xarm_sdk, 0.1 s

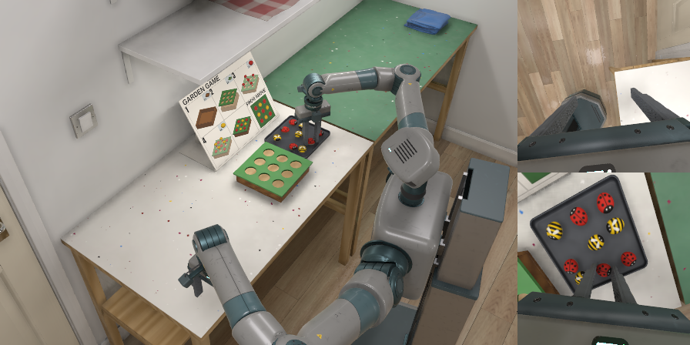R 489 -483 22, 0 0 -100, -73 -69 0, 35. L 446 410 172, 0 0 -100, 97 -24 0, 128. Base. Camera 26 1073 1390, 29 -66 -69, -92 -39 -2
right.set_servo_cartesian([489.4, -483.4, 22.0, -180.0, -0.1, -46.6])
right.set_gripper_position(232)
left.set_servo_cartesian([446.0, 410.4, 172.4, 179.8, 0.0, 76.2])
left.set_gripper_position(850)
base.move(0.0, 0.0, 0.0)

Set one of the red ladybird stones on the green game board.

right.set_servo_cartesian([490.2, -479.3, 56.3, -180.0, -0.2, -46.6])
right.set_gripper_position(169)
left.set_servo_cartesian([445.9, 410.4, 172.5, 179.8, 0.0, 76.2])
base.move(0.0, 0.1, 0.0)
